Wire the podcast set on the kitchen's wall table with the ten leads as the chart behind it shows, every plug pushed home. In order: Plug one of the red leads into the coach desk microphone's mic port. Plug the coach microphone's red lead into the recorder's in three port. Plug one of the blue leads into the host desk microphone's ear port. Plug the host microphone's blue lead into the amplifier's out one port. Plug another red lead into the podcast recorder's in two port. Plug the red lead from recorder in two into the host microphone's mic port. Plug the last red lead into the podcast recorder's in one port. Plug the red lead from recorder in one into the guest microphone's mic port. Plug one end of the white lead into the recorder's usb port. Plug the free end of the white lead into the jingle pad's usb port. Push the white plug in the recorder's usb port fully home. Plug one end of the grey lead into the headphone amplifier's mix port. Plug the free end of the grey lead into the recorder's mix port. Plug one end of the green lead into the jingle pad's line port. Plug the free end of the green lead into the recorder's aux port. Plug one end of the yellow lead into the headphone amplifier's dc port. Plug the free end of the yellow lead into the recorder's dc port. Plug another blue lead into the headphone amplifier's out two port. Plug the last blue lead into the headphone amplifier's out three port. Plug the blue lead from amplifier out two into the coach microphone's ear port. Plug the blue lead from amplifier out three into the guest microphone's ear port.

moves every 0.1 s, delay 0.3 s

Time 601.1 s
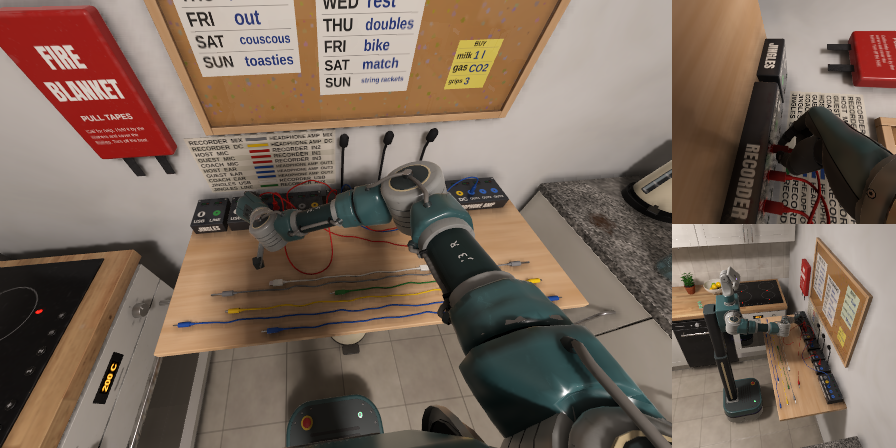C551 R444636376513561578405484528000t512537624i516558626m506545563r490543556l478542551e534570322 E493552

Rt502516495i502483494
Rt499500500i500499500
Rt500499500i500501500
R501499500500500500500t500499500i500501500
Rt500498499i500501499
Rt500498499i500502499
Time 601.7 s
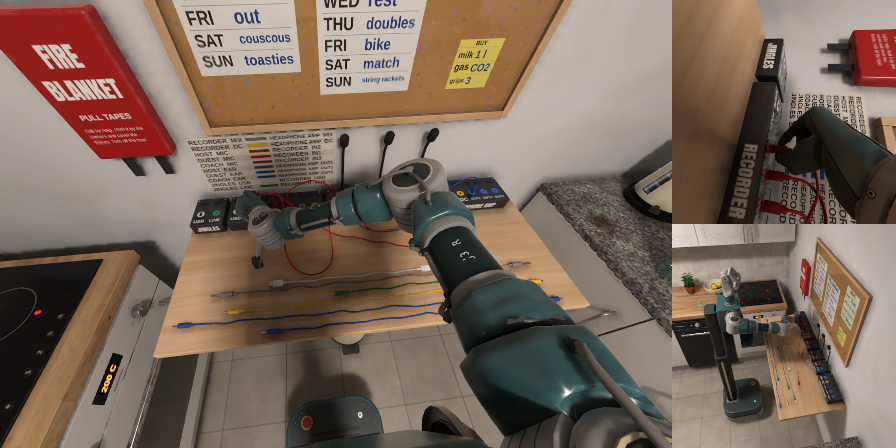C551 R445636375513562578405485528002t513536624i516559626m506545563r490543556l478542551e534570321 E493552

Rt501495500i500503499m500499504r500498503l501498502
Rt501496500i499503499r500499503l501498503
Rt502498501m500499508r500498507l501498506
R499500497i499500500r500500504
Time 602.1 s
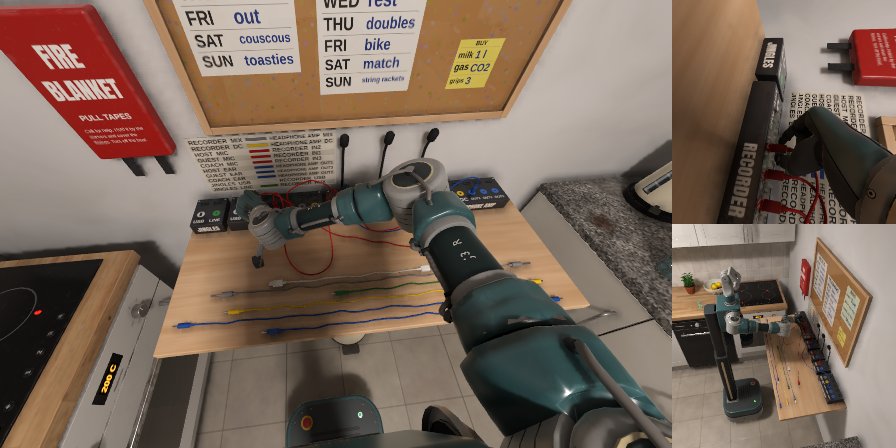C551 R445636376513562578405485528005t513534624i516562626m506545563r490543556l478542551e534570321 E493552

R498499495i500499500r500499503
R497498491m500501503r500500502l500500502
R497494486m500500502r500500502
R498489480m500500502r500500502l500500502e500492502
